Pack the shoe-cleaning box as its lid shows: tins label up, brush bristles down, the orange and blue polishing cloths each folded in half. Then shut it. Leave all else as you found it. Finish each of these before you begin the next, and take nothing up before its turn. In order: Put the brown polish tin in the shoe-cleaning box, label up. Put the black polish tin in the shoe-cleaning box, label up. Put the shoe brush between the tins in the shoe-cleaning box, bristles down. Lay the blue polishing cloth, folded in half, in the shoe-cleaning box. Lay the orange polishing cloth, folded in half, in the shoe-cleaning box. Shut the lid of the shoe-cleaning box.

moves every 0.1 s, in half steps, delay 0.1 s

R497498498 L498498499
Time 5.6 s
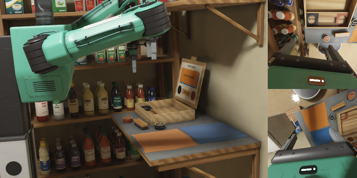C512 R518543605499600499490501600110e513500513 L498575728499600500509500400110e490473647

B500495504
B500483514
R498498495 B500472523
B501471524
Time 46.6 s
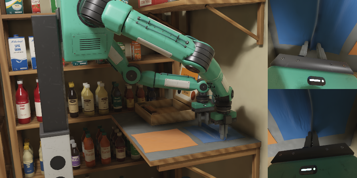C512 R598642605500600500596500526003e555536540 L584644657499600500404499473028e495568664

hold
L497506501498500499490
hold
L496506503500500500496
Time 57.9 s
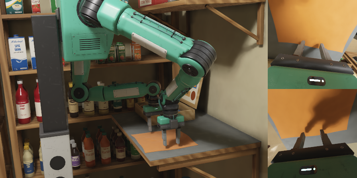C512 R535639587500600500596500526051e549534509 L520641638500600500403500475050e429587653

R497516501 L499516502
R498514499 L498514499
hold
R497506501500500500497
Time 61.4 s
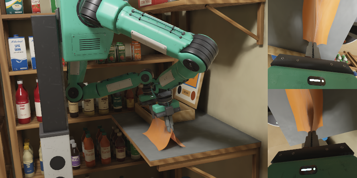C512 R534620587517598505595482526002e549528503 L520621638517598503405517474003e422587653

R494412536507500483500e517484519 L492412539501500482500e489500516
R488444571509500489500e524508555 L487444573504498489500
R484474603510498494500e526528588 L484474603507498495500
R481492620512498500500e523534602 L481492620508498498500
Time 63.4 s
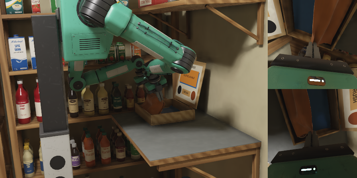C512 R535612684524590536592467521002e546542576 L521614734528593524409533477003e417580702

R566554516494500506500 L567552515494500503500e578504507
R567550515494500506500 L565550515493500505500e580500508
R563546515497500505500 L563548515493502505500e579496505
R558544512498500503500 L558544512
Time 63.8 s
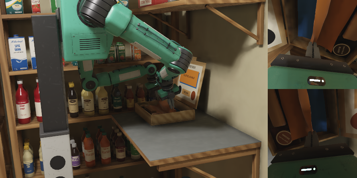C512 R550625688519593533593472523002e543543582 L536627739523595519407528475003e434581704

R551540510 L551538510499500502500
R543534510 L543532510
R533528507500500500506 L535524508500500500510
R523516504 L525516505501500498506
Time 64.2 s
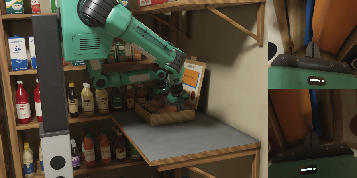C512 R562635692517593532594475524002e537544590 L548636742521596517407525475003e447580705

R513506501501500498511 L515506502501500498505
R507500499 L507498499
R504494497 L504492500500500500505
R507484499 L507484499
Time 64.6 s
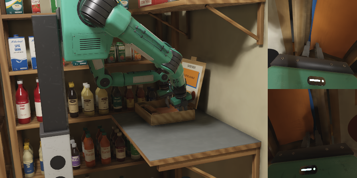C512 R566637693517593532594474524017e534545594 L552639743522596517407526475017e452579705

R507472499 L507472499
R497452496 L495452497
R484438491 L482438495
R477436492 L477436492e486502504
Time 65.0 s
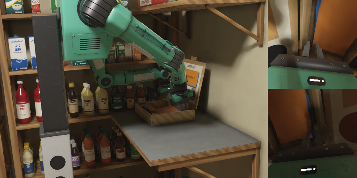C512 R568632693518593532594474524017e538542592 L553633743522596517407525475018e452578706

R479446493 L480446491
R489468496 L487470495
R497488498 L496490500
L500498500
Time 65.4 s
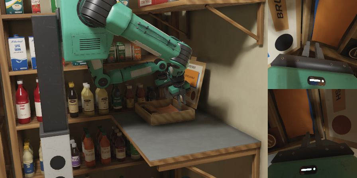C512 R564621692518593532594474524017e544538587 L549622742522596517407526475018e449579707

hold
hold
hold
R497498494 L498496495
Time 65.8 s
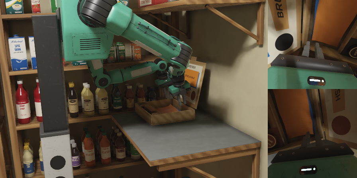C512 R564621692517593532594474524017e544538587 L549622743522596516407525475018e449578707

R497498494 L498496492
hold
R497496496
hold
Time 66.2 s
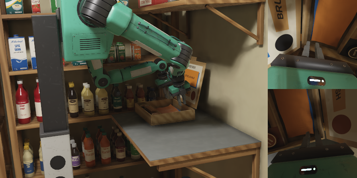C512 R564621692518593532594474524017e544538586 L549622742522596516407525475018e449579707

hold
R494476483 L500474491497486489507
R488454464500500500508 L502450485492472477517
R485440432496500503500 L501434478488462468500
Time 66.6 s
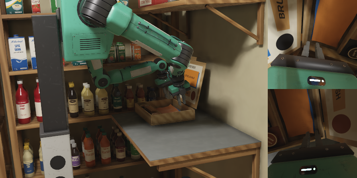C512 R563619690517593532594474524017e546537584 L550620741524596516409528471025e448579706

R482440405493500505522 L501424473486456464510e489522441
R487454380486500508500 L502416471480454461500e499522433
R491474364480500512517 L506414473477454460511e509518431
R491482360477500512500 L512412475474454460500e522514428
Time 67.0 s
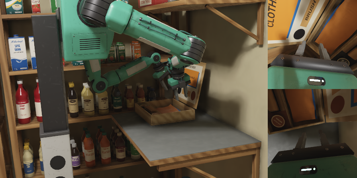C512 R560607671515595526594479525042e556531566 L551604736544588517433545440045e445584694

R491484360477500512516 L521408475470454460510e540508424
R493484361479500513500 L530404475467454461500e560500426
R491484364479500513509 L541404475465454464509e575492427
R492486388482500511500 L555404476464458466500e590482433
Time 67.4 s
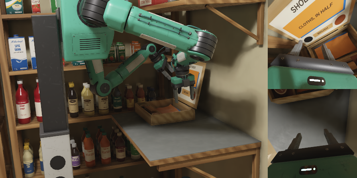C512 R559603640506599511596491528076e560525544 L556584731563576518475542413066e452586677

R495490415486502508500 L565404479462460465507e601472435
R496496454491500504500 L567412482464462471500e596466448
R496498486495500502500 L563418485466468474504e573468479
R497498501 L549436491473476478500e550476496
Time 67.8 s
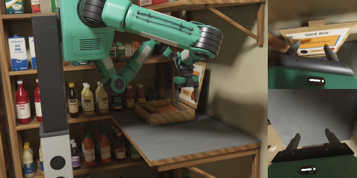C512 R558601622501600501596499528085e561522532 L570563726574564521512517402082e473581663

L533454493479482484500e533484502
L516474495489490491500e516492504
L504488497497498496500
hold
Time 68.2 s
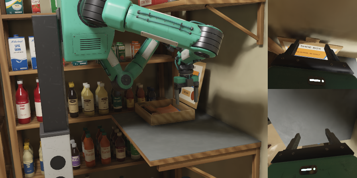C512 R558601622500600500596500528085e561521532 L579553724578558522528500404086e480577663

hold
hold
hold
R497500501 L497500501
R498500503 L496500503
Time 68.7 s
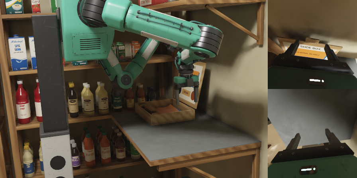C512 R558601622500600500596500528085e561521532 L579553724579557522527500404086e480577663

L496500503
hold
hold
hold
L512508502
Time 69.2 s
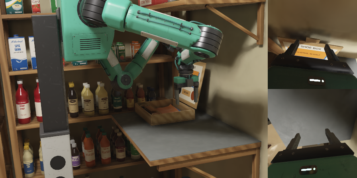C512 R558601623500600500596500528085e561522533 L579554725579557522527500404086e480577663

L527520506
L533524507
L535524508
L531522506
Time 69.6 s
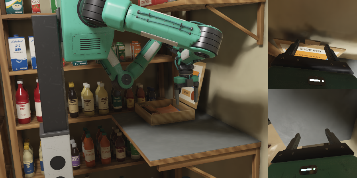C512 R558601622500600500596500528085e561522533 L584557726579558522527500404086e481576664

L528520504500500500465
L515510502
hold
hold
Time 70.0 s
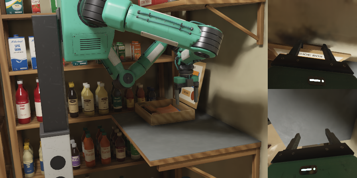C512 R558601622500600500596500528085e561522533 L590562727579558522527500404060e483575665

L494496499
L474492493
L450488486499500502500
L430486482497500505500
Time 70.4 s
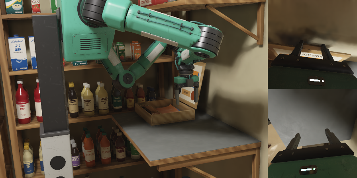C512 R559601623500600500596500528085e561522533 L589561727579557522527500404060e482576665

L418488479497500505500e460520498
L406494475497500505500e438528509
L396500474498500508500
L392510472498500508500
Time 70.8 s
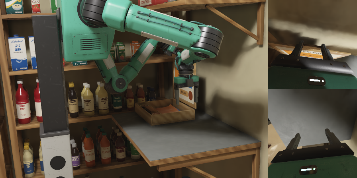C512 R558601622500600500596500528085e561522533 L571559722577560522527500404060e471581663

L392518472498500508500
L394528473498500508500
L396536474499500506500e412512460
L397544475499500506500e401508461
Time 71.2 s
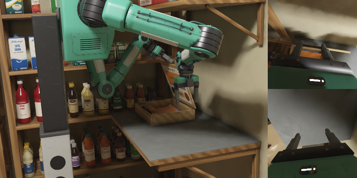C512 R559601622500600500596500528085e561522533 L548564715574564521527500404060e452586657

L402552475498500508500e376504488
L410560477498500508500e372496491
L415568480499500506500e385484468
L420578483499500506500e396476456
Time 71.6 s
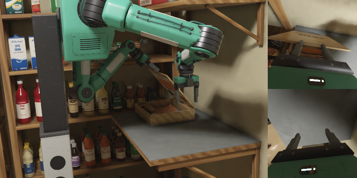C512 R558601622500600500596500528085e561522533 L528576709571568520527500404060e426587651

L426584484498498508500e405472461
L434590486498496508500e402470491
L442594488498498508500e410470500
L452594492499498506500
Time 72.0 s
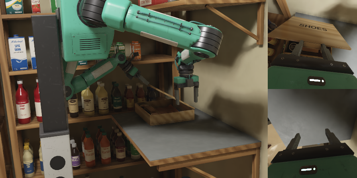C512 R558601622500600500596500528085e561522533 L513594705568571518526500404060e402581644

L462592495499498506500
L472584496498496508500
L480574498
L487558499499498506500
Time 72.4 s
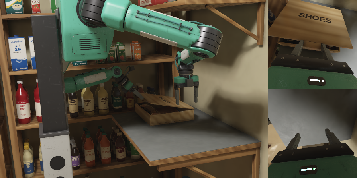C512 R558601622500600500596500528085e561522533 L505614703565574517526500403060e391576643

L490542501
L495528502
L495520502
L496514503
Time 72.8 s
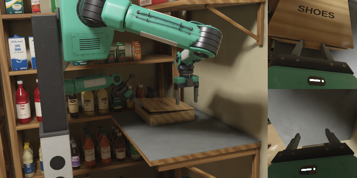C512 R558601622500600500596500528085e561522533 L503624703563575517526499403060e390575644

L496512503
R498498499 L496510503500498504500
L496510503
L496508503
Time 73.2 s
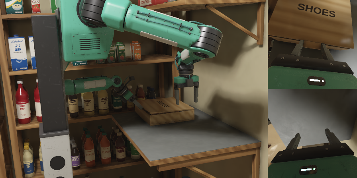C512 R558601622500600500596500528085e561522533 L503627702563576517526499403060e391576644

L496508503
hold
hold
hold
